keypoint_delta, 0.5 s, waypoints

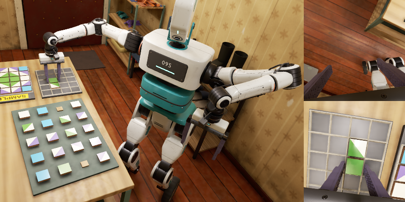R -431 941 1322, 0 100 0, -90 0 -44, 54. L 325 755 728, 0 100 0, -87 0 49, 128. Base. Camera 971, 11 60 79, 98 -17 0

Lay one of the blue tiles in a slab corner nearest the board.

R510468457504500503494500497 B500500500
